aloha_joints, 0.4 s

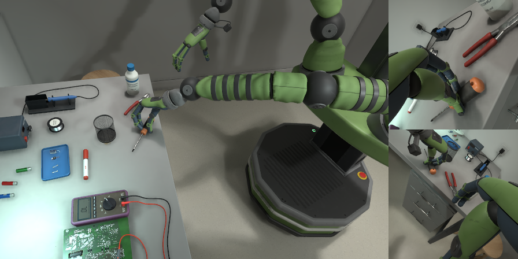R joints 45 12 17 127 13 1 -50, 512 -451 130, 0 0 -100, 100 0 0, 118, tips 15 -28 141, 23 110 144, 6 110 144. L joints -32 93 13 32 -63 24 17, 787 -314 22, 34 7 -94, -64 75 -17, 21, tips 15 -23 147, 23 -61 144, 6 -57 144. Torso joints 316. Camera 1046 328 835, -39 -52 -76, -85 52 8
[-0.553, 1.628, 0.223, 0.553, -1.100, 0.424, 0.289, 0.18, 0.015, -0.023, 0.147, 0.023, -0.061, 0.144, 0.006, -0.057, 0.144, 0.785, 0.209, 0.292, 2.211, 0.228, 0.010, -0.867, 1.00, 0.015, -0.028, 0.141, 0.023, 0.110, 0.144, 0.006, 0.110, 0.144, 0.316]

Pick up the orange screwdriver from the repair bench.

[-0.554, 1.626, 0.221, 0.557, -1.101, 0.422, 0.292, 0.04, 0.016, -0.030, 0.147, 0.022, -0.055, 0.142, 0.006, -0.056, 0.143, 0.785, 0.209, 0.292, 2.211, 0.228, 0.010, -0.867, 1.00, 0.015, -0.028, 0.141, 0.023, 0.110, 0.144, 0.006, 0.110, 0.144, 0.316]
